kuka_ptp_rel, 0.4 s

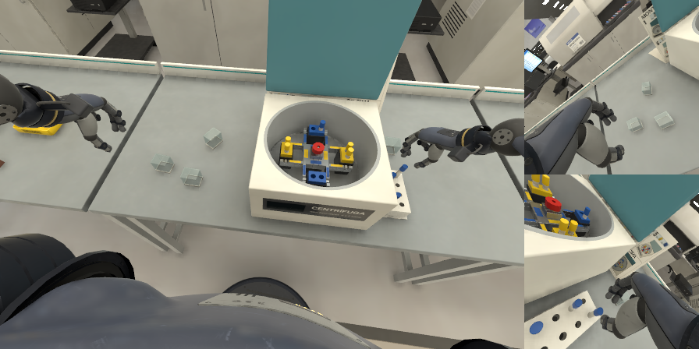R joints 84 63 -106 87 100 -33 -18, 581 -335 138, 0 0 -100, 82 57 0, 29, tips 15 25 124, 24 69 126, 6 69 125, -10 40 66, -21 39 59. L joints 118 109 -111 135 65 -70 38, 380 420 279, 0 0 -100, -99 -15 0, 44, tips 15 -17 124, 24 -76 126, 7 -76 125, -10 -40 66, -21 -39 59. Torso joints 749. Base. Camera 117 14 665, 51 11 -85, 21 -98 0

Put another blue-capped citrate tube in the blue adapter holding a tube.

R: PTP_REL {A1 -2.99, A2 -2.02, A3 -1.96, A4 -2.36, A5 0.21, A6 4.50, A7 -1.22}
L: PTP_REL {A1 -0.05, A2 0.15, A3 -0.06, A4 0.05, A5 -0.09, A6 0.11, A7 -0.06}
L: GRIP(43.4)
